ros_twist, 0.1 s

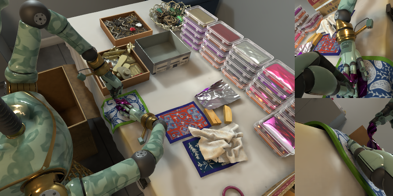R 404 84 709, -3 39 -92, -22 89 39, 25, tips 47 87 62, 23 120 81, 4 129 86. L 356 145 823, -10 -11 -99, -71 70 0, 0, tips 12 -35 106, 14 -43 106, 6 -37 54. Camera 192 -335 1476, 34 50 -79, 87 -50 6

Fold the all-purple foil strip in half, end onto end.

right_twist: {linear: {x: 0.000, y: 0.000, z: 0.000}, angular: {x: 0.00, y: 0.00, z: 0.00}}
right_gripper: {position: 0.021}
right_thumb: {thumb_x: 0.000, thumb_y: 0.000, thumb_z: 0.000}
right_index: {index_x: 0.000, index_y: 0.000, index_z: 0.000}
right_middle: {middle_x: 0.000, middle_y: 0.000, middle_z: 0.000}
left_twist: {linear: {x: 0.060, y: 0.004, z: 0.038}, angular: {x: 0.06, y: -0.05, z: 0.13}}
left_gripper: {position: 0.000}
left_thumb: {thumb_x: 0.000, thumb_y: 0.000, thumb_z: 0.000}
left_index: {index_x: 0.000, index_y: 0.000, index_z: 0.000}
left_middle: {middle_x: 0.000, middle_y: 0.000, middle_z: 0.000}
